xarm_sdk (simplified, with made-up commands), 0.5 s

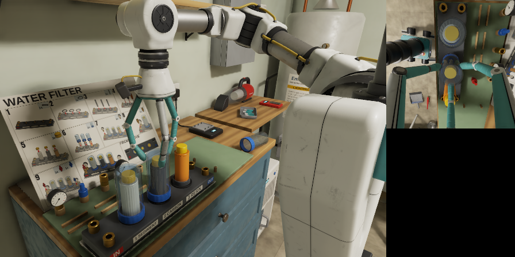R 373 67 157, 0 0 -100, 93 -36 0, 49, tips 0 -30 199, 27 14 199, -27 17 200. Base. Camera -37 363 433, 66 -65 -38, -70 -71 2
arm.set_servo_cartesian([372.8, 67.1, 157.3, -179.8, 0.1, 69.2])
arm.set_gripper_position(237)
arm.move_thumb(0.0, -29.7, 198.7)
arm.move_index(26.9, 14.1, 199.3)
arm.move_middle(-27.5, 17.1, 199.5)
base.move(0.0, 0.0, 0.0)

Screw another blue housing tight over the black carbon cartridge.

arm.set_servo_cartesian([371.8, 66.8, 156.9, -179.8, 0.2, -9.2])
arm.set_gripper_position(167)
arm.move_thumb(0.0, -17.2, 195.5)
arm.move_index(7.6, 6.6, 194.3)
arm.move_middle(-9.0, 3.7, 193.8)
base.move(0.1, -0.1, 0.0)
